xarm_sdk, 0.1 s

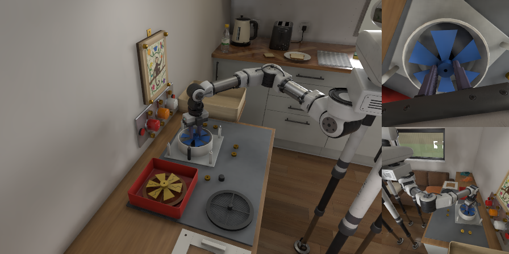R 803 1 87, 1 -1 -100, -66 -75 0, 31. Base. Camera 487 916 798, 29 -77 -57, -94 -34 0
arm.set_servo_cartesian([803.3, 1.1, 87.4, -179.9, -0.6, -41.7])
arm.set_gripper_position(237)
base.move(0.0, 0.0, 0.0)

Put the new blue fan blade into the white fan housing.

arm.set_servo_cartesian([803.3, 1.1, 83.3, -179.9, -0.6, -41.6])
arm.set_gripper_position(0)
base.move(-0.1, -0.1, 0.0)
